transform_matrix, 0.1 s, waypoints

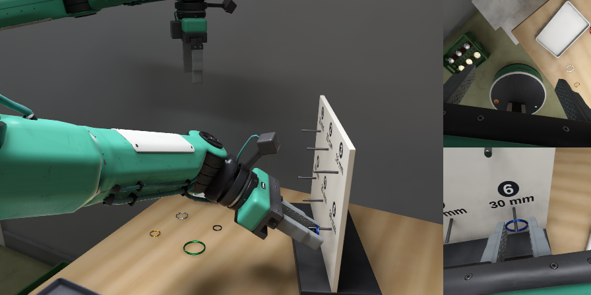R 786 -312 92, 80 -27 -54, -32 -95 0, 29. L 684 130 254, 0 0 -100, 0 -100 0, 110. Camera 521 -811 452, 22 90 -37, 97 -24 0
right matrix: 0.510 -0.317 0.800 0.786 -0.170 -0.948 -0.268 -0.312 0.843 0.001 -0.538 0.092; gripper: 0.029
left matrix: 1.000 0.000 -0.002 0.684 0.000 -1.000 0.002 0.130 -0.002 -0.002 -1.000 0.254; gripper: 0.110

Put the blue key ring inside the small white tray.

right matrix: 0.513 -0.318 0.798 0.754 -0.170 -0.948 -0.269 -0.294 0.842 0.002 -0.540 0.101; gripper: 0.024
left matrix: 1.000 0.000 -0.001 0.684 0.000 -1.000 0.001 0.129 -0.001 -0.001 -1.000 0.254
